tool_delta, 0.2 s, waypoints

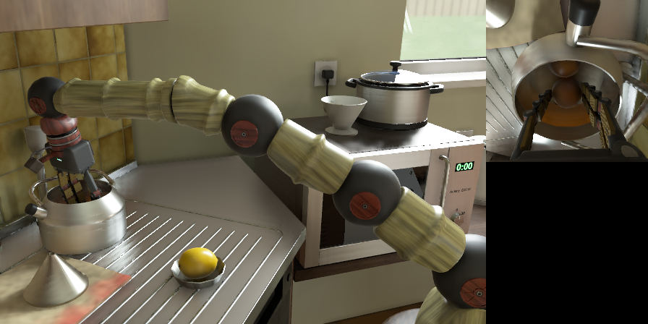R -348 453 932, 12 98 17, -83 0 56, 67. Camera 505, 0 34 94, 100 0 0

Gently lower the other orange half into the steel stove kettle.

R497499517500495500498
